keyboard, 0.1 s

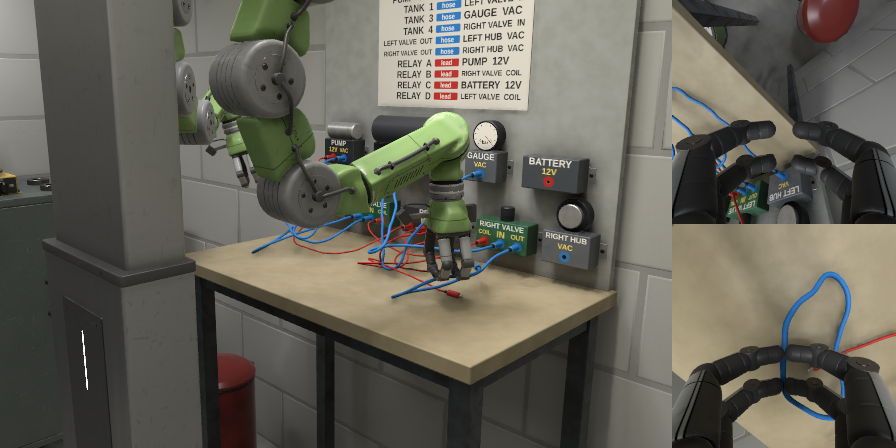R 202 341 1091, 5 100 1, -18 0 98, 0, tips 18 -7 131, 18 9 131, -18 7 132, -18 -9 132. L -219 261 1674, 29 96 2, -6 0 100, 14, tips 19 15 130, 18 -15 130, -18 -15 130, -18 15 130. Base. Camera 395, 0 21 98, 100 0 0

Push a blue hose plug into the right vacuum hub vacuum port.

R> f13 j1 L> x1
